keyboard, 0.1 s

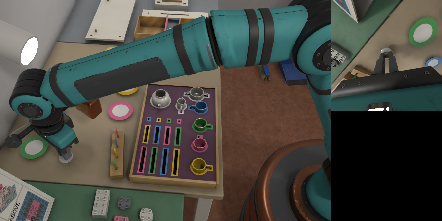R -266 683 429, 0 100 0, -79 0 61, 11. Camera 731, 0 77 64, 100 0 0

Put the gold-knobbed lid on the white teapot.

> d17 r8 w14 x5
